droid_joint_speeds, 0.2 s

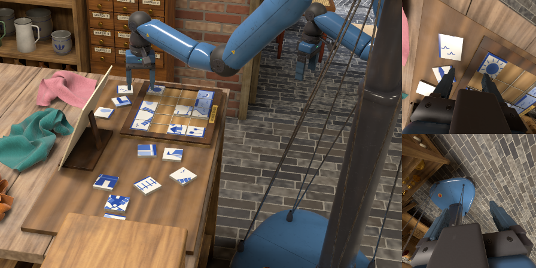R joints 6 -35 140 0 -106 -6, 220 -231 61, 0 0 -100, 0 -100 0, 94. L joints 3 29 73 0 -102 -50, 607 241 65, 0 0 -100, -74 -67 0, 65. Torso joints 741. Base. Camera -465 1496 983, 45 -70 -56, -82 -57 5

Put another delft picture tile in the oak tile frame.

[0.01, 0.00, 0.00, 0.00, 0.00, -0.01, 0.00, 0.32, 0.31, -0.63, 0.02, 0.30, 0.55, 0.31, 0.000, 0.000, 0.000, 0.00]
